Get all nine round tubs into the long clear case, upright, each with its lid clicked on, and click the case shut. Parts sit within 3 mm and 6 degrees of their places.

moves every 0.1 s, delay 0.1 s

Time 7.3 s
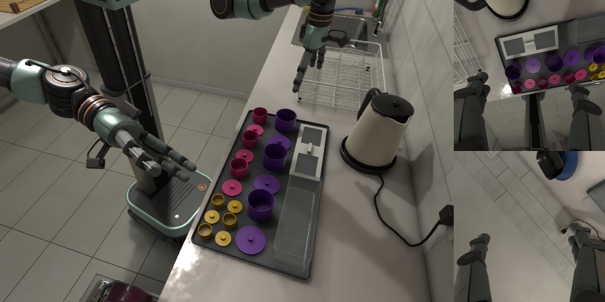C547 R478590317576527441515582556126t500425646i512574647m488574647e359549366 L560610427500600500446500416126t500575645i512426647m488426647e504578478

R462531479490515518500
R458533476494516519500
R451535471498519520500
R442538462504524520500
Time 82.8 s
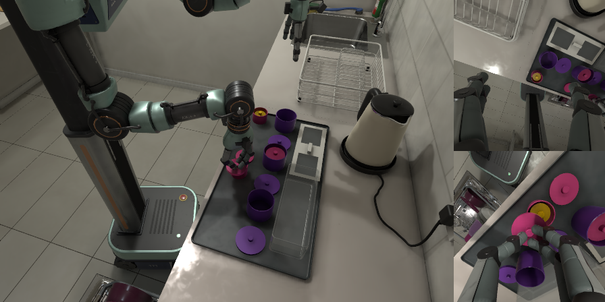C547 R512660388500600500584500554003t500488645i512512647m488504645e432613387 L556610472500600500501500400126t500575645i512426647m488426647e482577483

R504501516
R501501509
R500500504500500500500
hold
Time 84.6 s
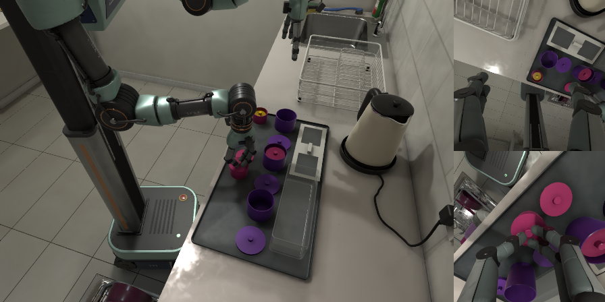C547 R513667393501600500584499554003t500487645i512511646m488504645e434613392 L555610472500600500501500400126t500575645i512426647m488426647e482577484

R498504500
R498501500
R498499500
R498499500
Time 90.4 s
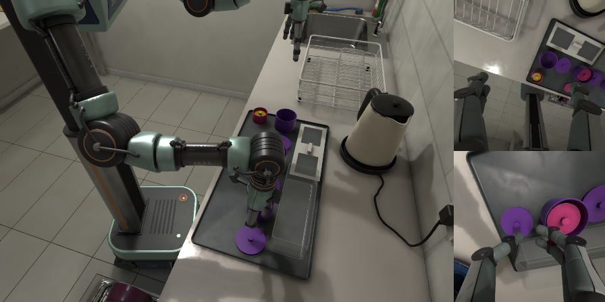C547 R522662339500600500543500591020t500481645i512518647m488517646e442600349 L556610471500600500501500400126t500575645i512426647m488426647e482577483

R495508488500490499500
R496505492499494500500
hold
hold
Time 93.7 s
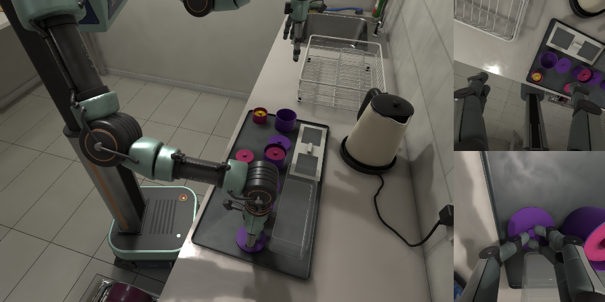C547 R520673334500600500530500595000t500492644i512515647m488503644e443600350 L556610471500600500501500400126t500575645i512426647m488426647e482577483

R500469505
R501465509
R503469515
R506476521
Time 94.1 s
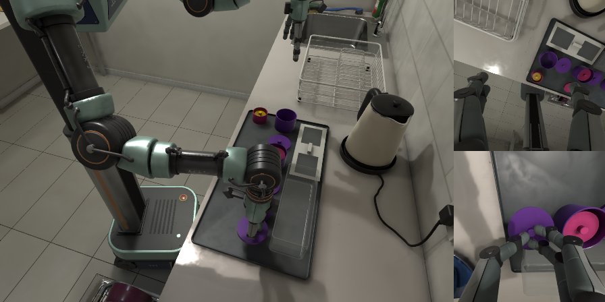C547 R521662336500600499530501595000t500491645i512515647m488503644e442599348 L556610471500600500501500400126t500575645i512426647m488426647e482577483

R508485527
R510492533
R510498534
R508500529
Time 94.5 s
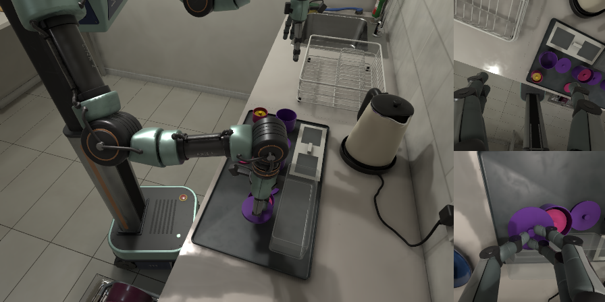C547 R525655349500600500530500595000t500491645i512515647m488503644e446602357 L556610471500600500501500400126t500575645i512426647m488426647e482577483

R505501522
R503501514501500499500
R501500507
R499499503500500500500
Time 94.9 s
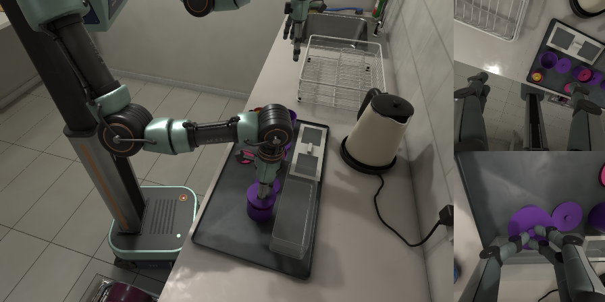C547 R528656357500600500530500595000t500491645i512515647m488503644e448604362 L556610472500600500501500400126t500575645i512426647m488426647e482577483

R499499501
hold
Ri500490497
R499500500
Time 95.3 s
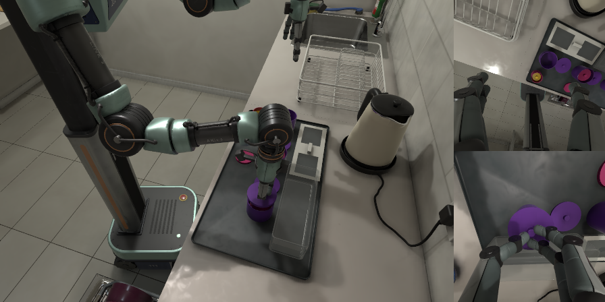C547 R528656357500600500530500595000t500491645i512515647m488503644e448604362 L556610471500600500501500400126t500575645i512426647m488426647e482577483

R498503499
R498507499
R499510499
R499510500
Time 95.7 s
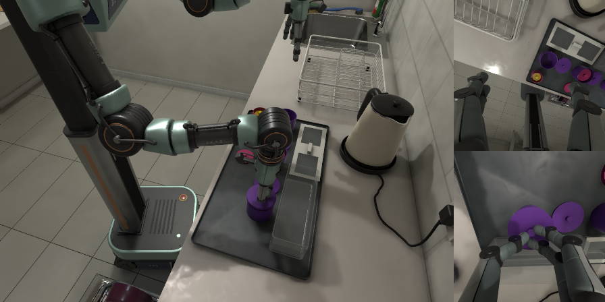C547 R528659357500600500530500595000t500491645i512514647m488503644e448604362 L556610471500600500501500400126t500575645i512426647m488426647e482577483

R499509500
R499509501
R498510501
R498513500
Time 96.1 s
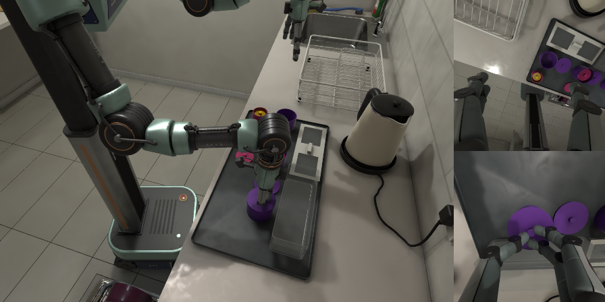C547 R528662357501600500530500595000t500491645i512514646m488503644e448604363 L556610472500600500501500400126t500575645i512426647m488426647e482577483

R498514500t500508497i500493498
R499514500
hold
R498511500
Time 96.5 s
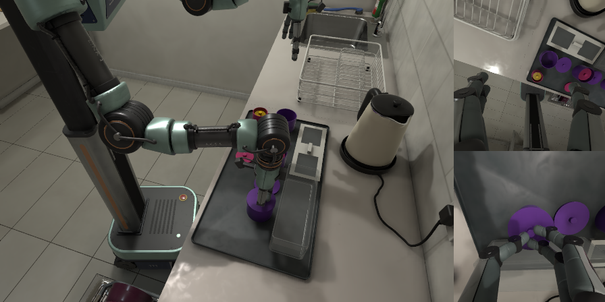C547 R528662357500600500530500595000t500491644i512515646m488503644e449604363 L555610472500600500501500400126t500575645i512426647m488426647e482577484

R498507500
R498503500
R498500501
R498498501
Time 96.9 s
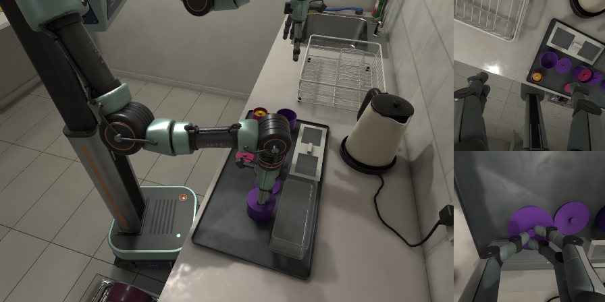C547 R528662357500600500530500595000t500492645i512515646m488503644e448604363 L556610472500600500501500400126t500575645i512426647m488426647e482577484

hold
hold
hold
R499498501
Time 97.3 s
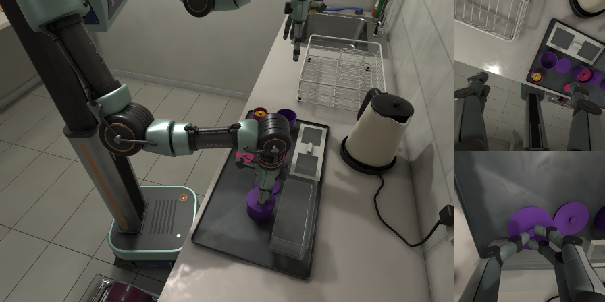C547 R528662357500600500530500595000t500492645i512515647m488503644e448604363 L556610471500600500501500400126t500575645i512426647m488426647e482577483

R499497501
R499495501
R499493501
R499491501i500490497m500499500
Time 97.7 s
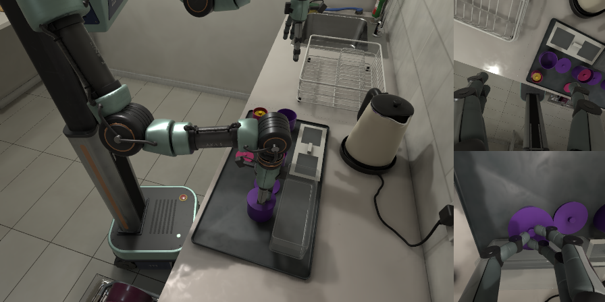C547 R528661357500600500530500595000t500492645i512515647m488503644e448604363 L556610471500600500501500400126t500575645i512426647m488426647e482577483

R499488501
R499482500
R500475500
R503468500
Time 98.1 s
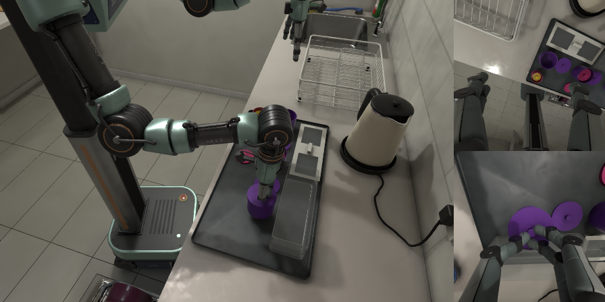C547 R528653356500600500530500595000t500492645i512515647m488503644e448603361 L556610471500600500501500400126t500575645i512426647m488426647e482577483

R505465499
R508467496
R512475495
R519483492
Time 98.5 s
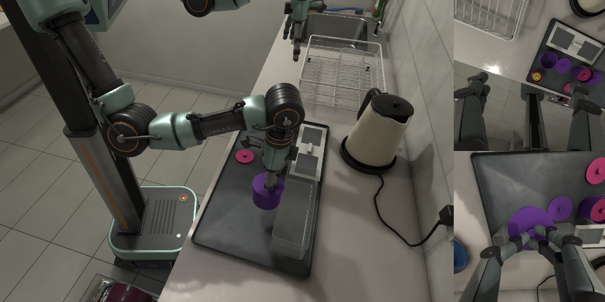C547 R531641355500600500530500595000t500492645i512515647m488503644e452601359 L556610471500600500501500400126t500575645i512426647m488426647e482577483

R526490490
R529497489
R530501488
R526502489
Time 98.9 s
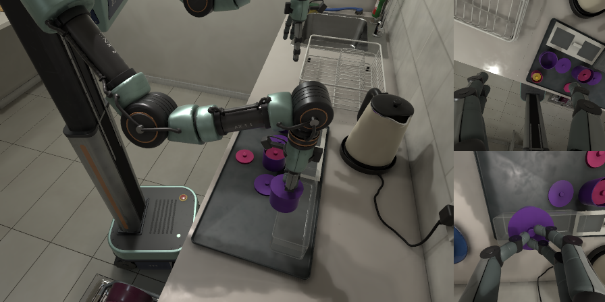C547 R545639349500600500530500595000t500492645i512515647m488503644e467593360 L556610471500600500501500400126t500575645i512426647m488426647e482578483

R519502492
R512500495
R506499497
hold
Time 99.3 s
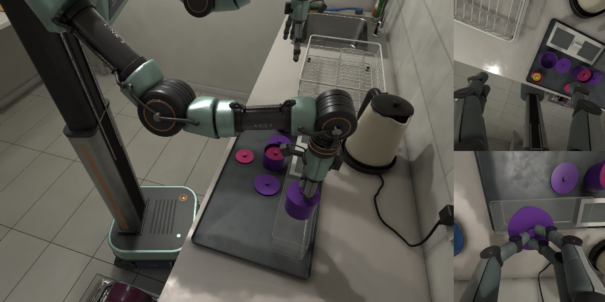C547 R552640346500600500530500595000t500492645i512515647m488503644e473587361 L556610471500600500501500400126t500575645i512426647m488426647e482578483

R499498501
Ri500489496
hold
R499498502
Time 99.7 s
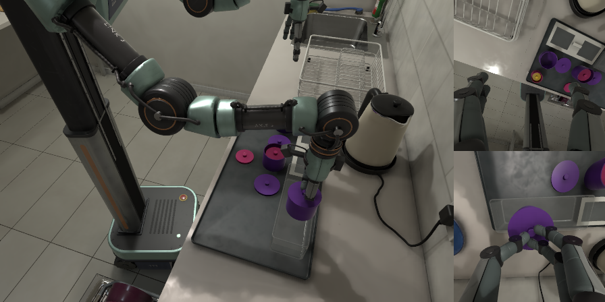C547 R552640346500600500530500595000t500492645i512515647m488503644e473587362 L556610471500600500501500400126t500575645i512426647m488426647e482578483

R499497505
R498496509
R498498514
R498499517
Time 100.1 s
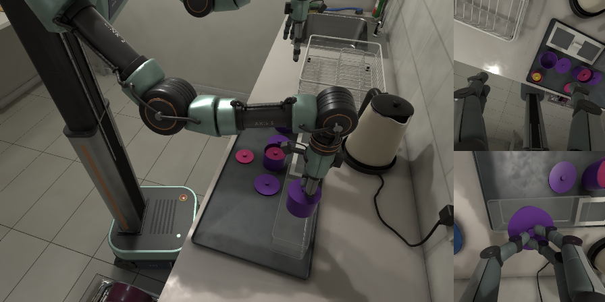C547 R552639349500600500530500595000t500492645i512515647m488503644e473588363 L556610471500600500501500400126t500575645i512426647m488426647e482578483

R499499515
R499500510
hold
R498499502
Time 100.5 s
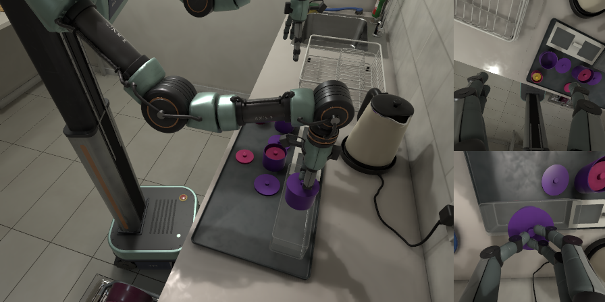C547 R552640354500600500530500595000t500492645i512515647m488503644e473589366 L556610472500600500501500400126t500575645i512426647m488426647e482578483

hold
hold
hold
hold
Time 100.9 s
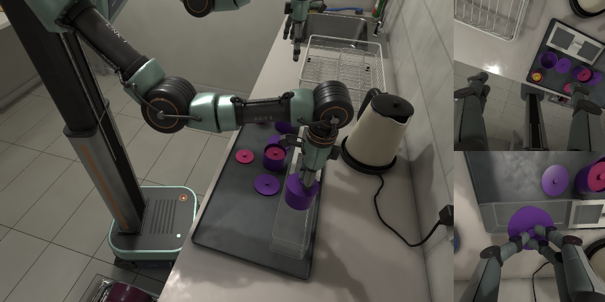C547 R552640354500600500530500595000t500492645i512515647m488503644e473590366 L556610471500600500501500400126t500575645i512426647m488426647e482578483

R499501501
R499505500501500500500
R498511500503500500500
R498516500504500500500
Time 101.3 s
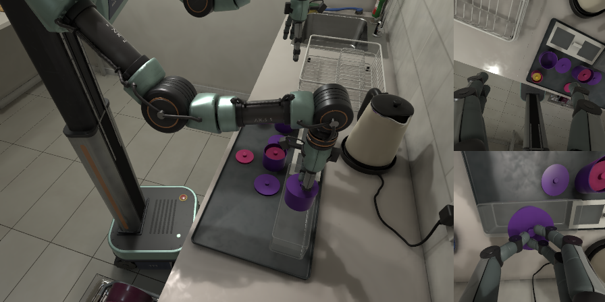C547 R552643354500600502530498595000t500492645i512515647m488503644e473589365 L556610471500600500501500400126t500575645i512426647m488426647e482578483

R498521500504500500500
R499523500
R499523501
R499521502
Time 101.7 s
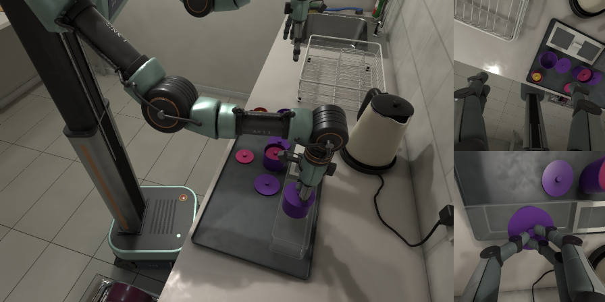C547 R552654353499600506530494595000t500492645i512515647m488503644e474589366 L556610471500600500501500400126t500575645i512426647m488426647e482578483

R498517501
R498512501t500506498
R498507501
R499503501
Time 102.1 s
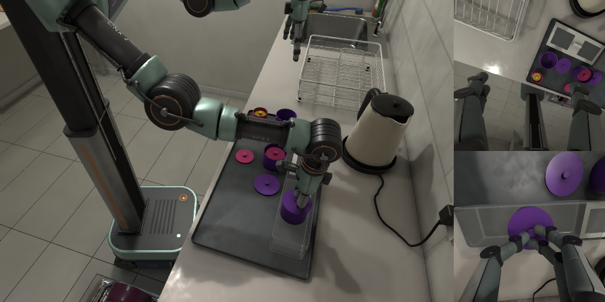C547 R552660353500600506530495595000t500492645i512515647m488503644e475588367 L556610471500600500501500400126t500575645i512426647m488426647e482578483

R499501501
hold
hold
hold
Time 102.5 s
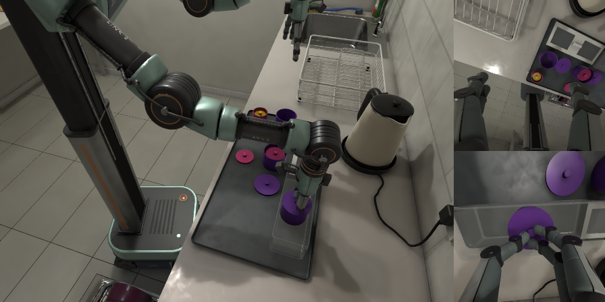C547 R552661353500600506530495595000t500492645i512515647m488503644e475588367 L556610471500600500501500400126t500575645i512426647m488426647e482578483

hold
Rt500503499i500494498
R499498501t500499500i500499500m500499500
Rt500498500i500502500m500502500
R498498501t500497500i500503500m500503500
R498495501t500496500i500504500m500505500
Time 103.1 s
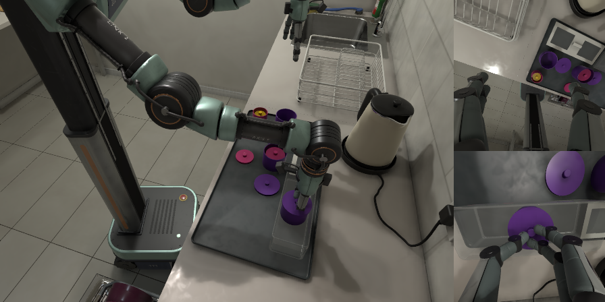C547 R552661353500600506530495595003t500490646i512516648m488503644e475588367 L556610471500600500501500400126t500575645i512426647m488426647e482578483

R498491501t500491500i500507499m500511501
R497485504497500499500i500504500m500511502
R494481507494500500500i500500499m500510502
R491482513i500497500
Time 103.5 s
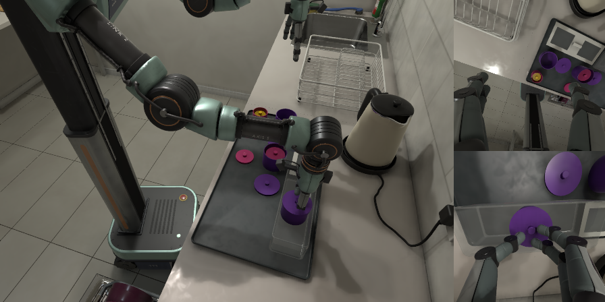C547 R552656354500600503530497595018t500482646i512522647m488513646e472591367 L556610471500600500501500400126t500575645i512426647m488426647e482578483

R488486520m500504501
R484493526i500498500
R481500530
R479506534500500500500
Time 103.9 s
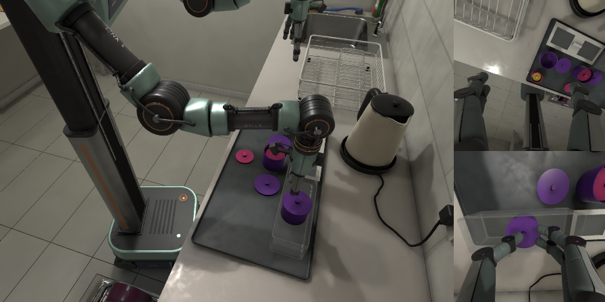C547 R546652363500600500530500595020t500481646i512519647m488517647e465598372 L556610471500600500501500400126t500575645i512426647m488426647e482578483

R479511534
R481515530
R484518526
R490519517
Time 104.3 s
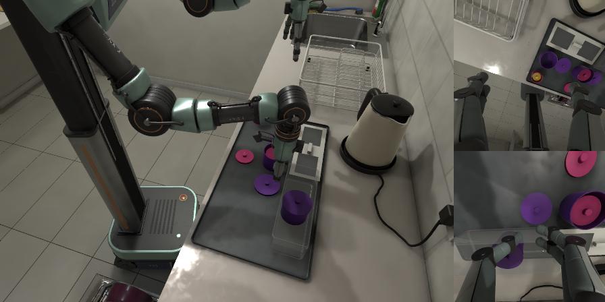C547 R538658376500600500530500595021t500481646i512519647m488518647e457604380 L556610472500600500501500400126t500575645i512426647m488426647e482577483

R493518511
R496513506
R498508503
R499503500
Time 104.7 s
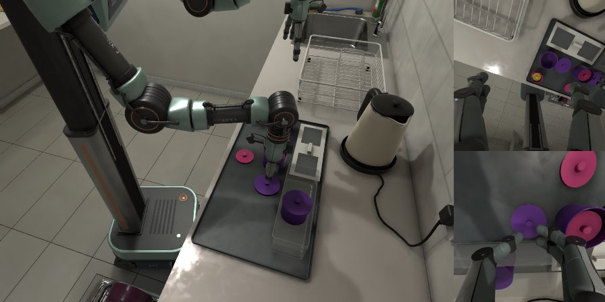C547 R536665381500600500530500595021t500481646i512519647m488518647e456605383 L556610471500600500501500400126t500575645i512426647m488426647e482577483

R498500500
hold
hold
R499502500
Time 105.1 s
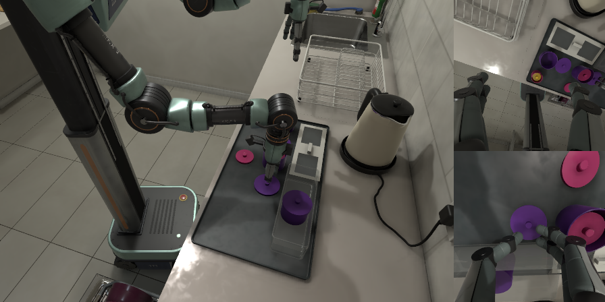C547 R535666381500600500530500595021t500481646i512519647m488518647e455605382 L556610472500600500501500400126t500575645i512426647m488426647e482578483

R500506500
R500511500
R499515500
R499515500
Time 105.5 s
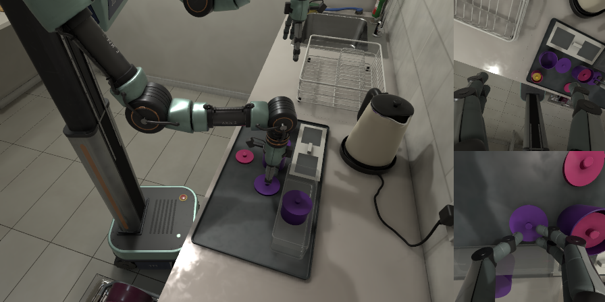C547 R536670381500600500530500595021t500481646i512519647m488518647e456605383 L556610471500600500501500400126t500575645i512426647m488426647e482578483

R499512501
R499508501
R499504500
R498501500
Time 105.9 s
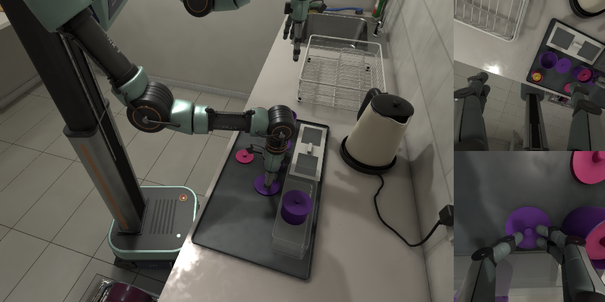C547 R536675381500600500530500595021t500481646i512519647m488518647e457605383 L556610471500600500501500400126t500575645i512426647m488426647e482578483

hold
hold
hold
Rt500505500i500494500m500495500
hold
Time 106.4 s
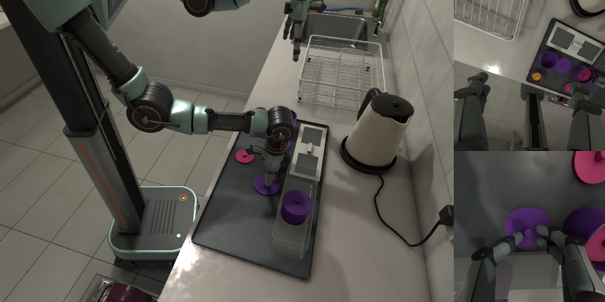C547 R536675381500600500530500595020t500481646i512518647m488517647e456605383 L556610471500600500501500400126t500575645i512426647m488426647e482577483

Rt500505500m500495500
Rt500505500i500494500m500494500
Rt500505500i500494500m500495500
Rt500505500i500494500m500494500
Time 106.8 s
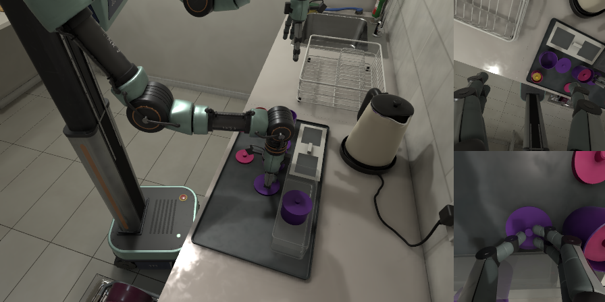C547 R536675380500600500530500595009t500486646i512513647m488512647e456605383 L556610472500600500501500400126t500575645i512426647m488426647e482577483

Rt500500499i500499499m500494499
Rt500503499i500497499m500499500
Rt500506497i500494497m500498498
Rt500510497i500492497m500497498
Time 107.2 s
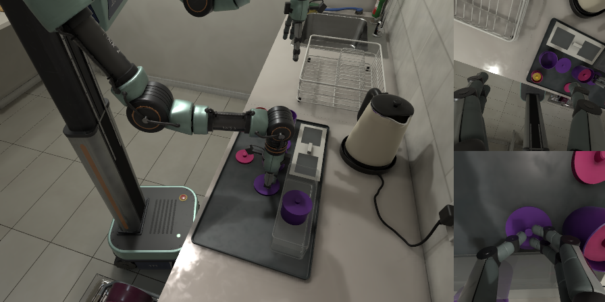C547 R536675381500600500530500595005t500487646i512512647m488507646e457605383 L556610472500600500501500400126t500575645i512426647m488426647e482577483

Rt500510496i500490497m500495498
hold
R498497500
R499493501
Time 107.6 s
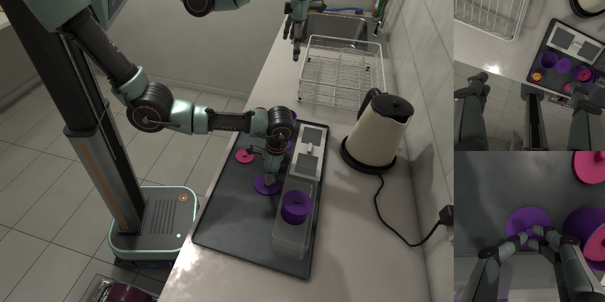C547 R536675380500600501530500595001t500489645i512512648m488502644e456605383 L556610472500600500501500400126t500575645i512426647m488426647e482577483

R500484501
R500473502
R500465504i500489495
R501461508
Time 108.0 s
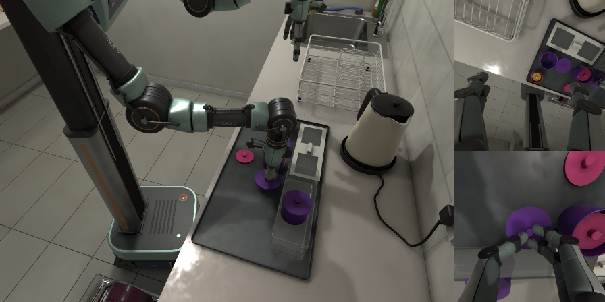C547 R536665381500600500530500595001t500489645i512512648m488502644e456605383 L556610471500600500501500400126t500575645i512426647m488426647e482577483

R503466513
R505474519
R507484527
R510495533499500500500
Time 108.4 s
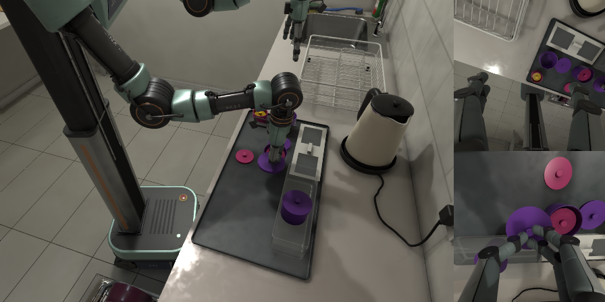C547 R538654389500600501530499595001t500489645i512512647m488502644e459604389 L556610471500600500501500400126t500575645i512426647m488426647e482577483

R510502534
R508504530
R505504523
R503503514
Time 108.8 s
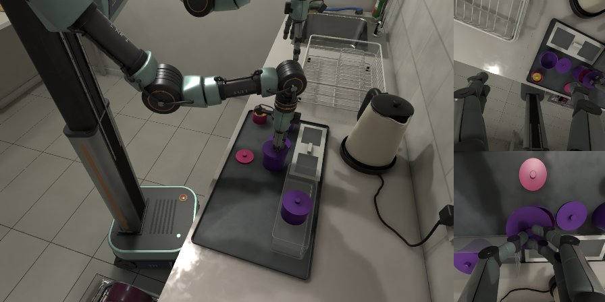C547 R543656402500600499530501595001t500489645i512512647m488502644e463601398 L556610472500600500501500400126t500575645i512426647m488426647e482578483

R501502507
hold
hold
hold
R499503500
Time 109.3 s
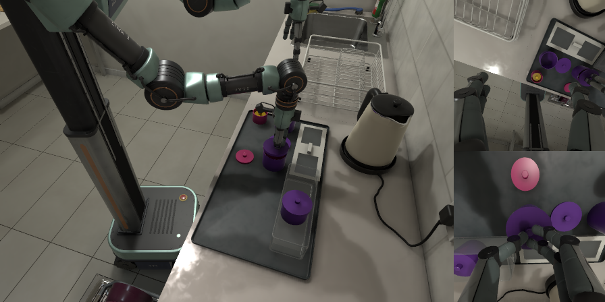C547 R543656404500600500530500595001t500489645i512512647m488502644e463601399 L556610472500600500501500400126t500575645i512426647m488426647e482578483

R500508499
R500511499
R499512500
R499512500
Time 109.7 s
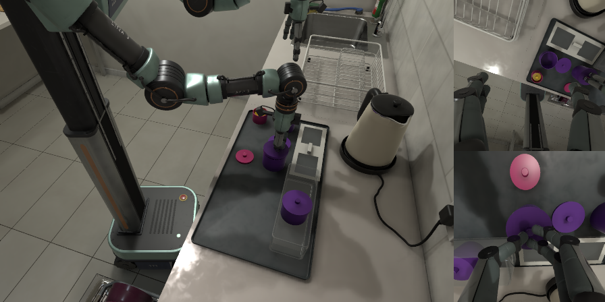C547 R544660404500600500530500595001t500489645i512512647m488502644e463600399 L556610472500600500501500400126t500575645i512426647m488426647e482578483

R499511500
R498513500
R498514500i500491498
R499514500
